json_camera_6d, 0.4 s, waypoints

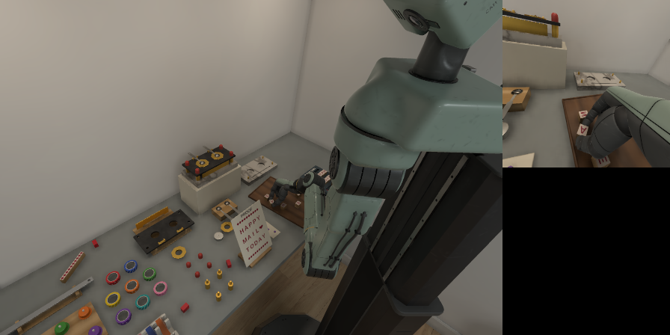R 103 157 1269, -44 77 47, -24 -61 76, 9, tips 20 36 149, 21 76 150, 8 52 89, -13 48 79. Base. Camera 931, 5 -79 -62
{"arm": {"position": [0.103, 0.157, 1.269], "rotation": [-0.865, -0.217, -0.453, -0.245, -0.606, 0.757], "gripper": 0.009, "thumb": [0.020, 0.036, 0.149], "index": [0.021, 0.076, 0.150], "middle": [0.008, 0.052, 0.089], "ring": [-0.013, 0.048, 0.079]}, "base": [0.000, 0.000, 0.000]}

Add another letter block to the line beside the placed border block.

{"arm": {"position": [0.105, 0.142, 1.256], "rotation": [-0.866, -0.219, -0.450, -0.241, -0.606, 0.758], "gripper": 0.000, "thumb": [0.021, 0.051, 0.144], "index": [0.023, 0.061, 0.146], "middle": [0.008, 0.052, 0.082], "ring": [-0.013, 0.048, 0.073]}, "base": [0.000, 0.000, 0.000]}
